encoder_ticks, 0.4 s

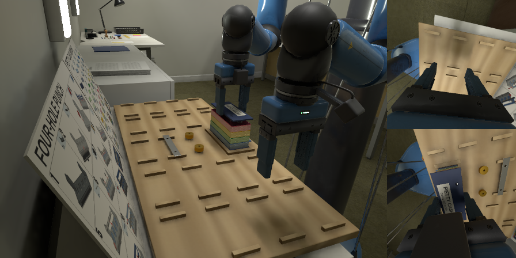R joints -42 -4 112 1 -108 -48, 319 2 115, -1 0 -100, 100 0 -1, 58. L joints 16 -7 116 0 -109 -106, 369 301 120, 0 0 -100, 100 0 0, 68. Torso joints 710. Base. Camera 667 635 372, -32 -85 -41, -94 34 3
1570,2000,3327,2054,816,1505,58,2234,1964,3373,2048,804,839,68,710,0,0,2048

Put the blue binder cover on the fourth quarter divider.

1571,1996,3310,2054,838,1504,52,2234,1964,3373,2048,804,839,68,710,0,0,2048
